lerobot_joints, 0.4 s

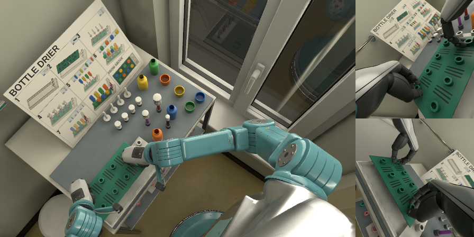R joints 21 27 -40 119 12 -78 33, 435 -122 64, 0 0 -100, 96 27 1, 10, tips 15 34 124, 21 59 125, 4 58 125. L joints 70 27 -93 98 31 -58 63, 504 39 64, 1 0 -100, -91 41 -1, 9, tips 15 -35 124, 21 -60 126, 4 -59 125. Torso joints 317. Base. Camera 216 -3 1035, 18 -31 -93, -85 -53 1
{"right_j1.pos": 21.2, "right_j2.pos": 27.4, "right_j3.pos": -39.8, "right_j4.pos": 119.4, "right_j5.pos": 12.0, "right_j6.pos": -78.4, "right_j7.pos": 32.8, "right_grip.pos": 10, "right_thumb_x.pos": 15.2, "right_thumb_y.pos": 33.7, "right_thumb_z.pos": 123.6, "right_index_x.pos": 21.2, "right_index_y.pos": 58.8, "right_index_z.pos": 125.2, "right_middle_x.pos": 4.0, "right_middle_y.pos": 58.1, "right_middle_z.pos": 125.0, "left_j1.pos": 70.3, "left_j2.pos": 26.7, "left_j3.pos": -92.5, "left_j4.pos": 97.9, "left_j5.pos": 30.8, "left_j6.pos": -58.1, "left_j7.pos": 62.8, "left_grip.pos": 10, "left_thumb_x.pos": 15.5, "left_thumb_y.pos": -34.8, "left_thumb_z.pos": 124.3, "left_index_x.pos": 21.4, "left_index_y.pos": -59.5, "left_index_z.pos": 125.9, "left_middle_x.pos": 3.8, "left_middle_y.pos": -59.1, "left_middle_z.pos": 125.3, "t1.pos": 317.0, "forward.pos": 0.0, "left.pos": 0.0, "turn_left.pos": 0.0}

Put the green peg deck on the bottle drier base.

{"right_j1.pos": 17.4, "right_j2.pos": 28.9, "right_j3.pos": -41.7, "right_j4.pos": 121.6, "right_j5.pos": 8.9, "right_j6.pos": -76.9, "right_j7.pos": 35.1, "right_grip.pos": 0, "right_thumb_x.pos": 16.2, "right_thumb_y.pos": 41.1, "right_thumb_z.pos": 121.6, "right_index_x.pos": 20.5, "right_index_y.pos": 52.7, "right_index_z.pos": 123.1, "right_middle_x.pos": 4.1, "right_middle_y.pos": 55.4, "right_middle_z.pos": 123.9, "left_j1.pos": 67.2, "left_j2.pos": 27.8, "left_j3.pos": -93.2, "left_j4.pos": 101.4, "left_j5.pos": 26.4, "left_j6.pos": -59.7, "left_j7.pos": 65.9, "left_grip.pos": 0, "left_thumb_x.pos": 16.3, "left_thumb_y.pos": -42.7, "left_thumb_z.pos": 122.3, "left_index_x.pos": 20.4, "left_index_y.pos": -52.5, "left_index_z.pos": 122.9, "left_middle_x.pos": 4.0, "left_middle_y.pos": -56.4, "left_middle_z.pos": 124.2, "t1.pos": 317.1, "forward.pos": 0.0, "left.pos": 0.0, "turn_left.pos": 0.0}
